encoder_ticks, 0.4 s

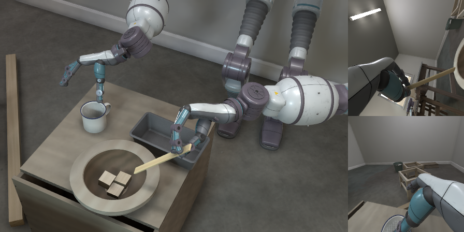R joints 8 32 8 117 -23 -70 127, 508 -581 480, 60 -16 -79, -11 -99 11, 119, tips 21 -14 152, 30 130 153, 6 130 154. L joints 65 21 -59 102 -47 -23 34, 778 -150 648, 91 -15 -38, -12 79 -61, 0, tips 22 -47 153, 30 -67 154, 5 -66 154. Torso joints 241. Camera 1464 14 1483, -68 -18 -71, -31 95 5
2135,2412,2144,3380,1787,1251,3491,119,21,-14,152,30,130,153,6,130,154,2784,2292,1382,3211,1513,1787,2439,0,22,-47,153,30,-67,154,5,-66,154,241

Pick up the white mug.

2170,2319,2125,3385,1699,1185,3548,119,21,-14,152,30,130,154,6,130,154,2784,2292,1383,3211,1513,1787,2439,0,23,-68,145,29,-55,149,6,-58,149,241
